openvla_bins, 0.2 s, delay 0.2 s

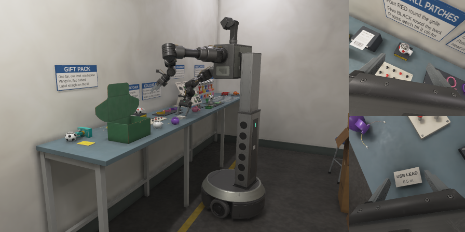R 65 -21 2247, -34 92 -18, -72 -13 68, 91. L -165 -220 2132, -68 66 30, 24 -19 95, 110. Base. Camera 457, 0 -98 -20

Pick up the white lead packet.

127 128 128 128 130 128 196 128 128 128 128 128 128 255 128 128 128
